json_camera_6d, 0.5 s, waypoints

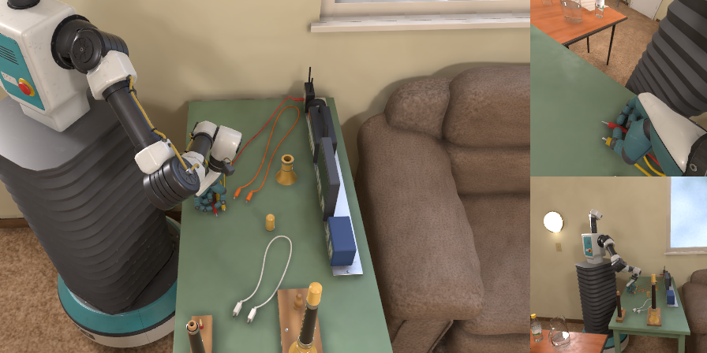R -152 98 1442, 25 79 56, -95 32 -2, 0, tips 18 35 106, 19 55 108, 7 43 69, -10 40 61, -21 40 55. Base. Camera 1922, 1 -65 -76
{"arm": {"position": [-0.152, 0.098, 1.442], "rotation": [0.194, 0.526, -0.828, -0.949, 0.315, -0.022], "gripper": 0.000, "thumb": [0.018, 0.035, 0.106], "index": [0.019, 0.055, 0.108], "middle": [0.007, 0.043, 0.069], "ring": [-0.010, 0.040, 0.061], "little": [-0.021, 0.040, 0.055]}, "base": [0.000, 0.000, 0.000]}

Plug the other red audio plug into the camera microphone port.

{"arm": {"position": [-0.152, 0.099, 1.442], "rotation": [0.194, 0.526, -0.828, -0.949, 0.314, -0.022], "gripper": 0.000, "thumb": [0.018, 0.041, 0.104], "index": [0.020, 0.050, 0.106], "middle": [0.007, 0.044, 0.064], "ring": [-0.010, 0.040, 0.058], "little": [-0.021, 0.040, 0.052]}, "base": [0.000, 0.000, 0.000]}
